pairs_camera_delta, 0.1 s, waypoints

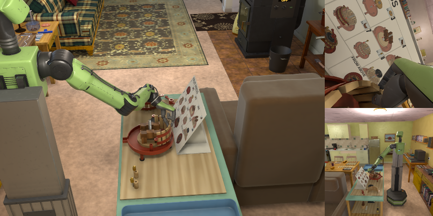R 42 90 1853, 12 99 10, 99 -12 6, 0, tips 16 36 124, 16 54 126, 6 45 63, -10 43 56. Base. Camera 1292, -1 -82 -57

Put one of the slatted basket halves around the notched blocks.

position x=-5 y=+10 z=+6 rotation rx=+0.6 ry=+0.5 rz=+0.4 thumb thumb_x=+2 thumb_y=+33 thumb_z=-16 index index_x=+6 index_y=-31 index_z=-17 middle middle_x=+0 middle_y=+0 middle_z=+0 ring ring_x=+0 ring_y=+0 ring_z=+0 | base forward=+0 left=+0 turn_left=+0.0
